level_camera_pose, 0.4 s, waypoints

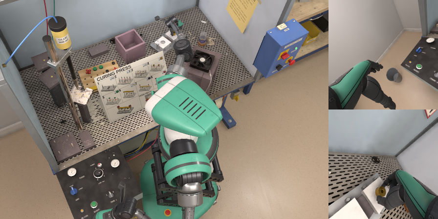R 123 1694 1630, 1 100 0, 37 0 93, 14, tips 15 27 124, 15 66 125, 6 45 63, -10 42 56, -22 42 51. L -192 1503 349, 0 100 0, 99 0 17, 96, tips 15 12 123, 21 -106 124, 4 -106 125, -13 -107 122, -28 -104 102. Base. Camera 1758, 3 86 52, 100 -4 0
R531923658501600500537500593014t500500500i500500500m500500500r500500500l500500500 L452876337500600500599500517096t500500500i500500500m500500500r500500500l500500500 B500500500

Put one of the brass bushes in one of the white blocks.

R531924657501600500537500593000t501515496i502486495r500499501
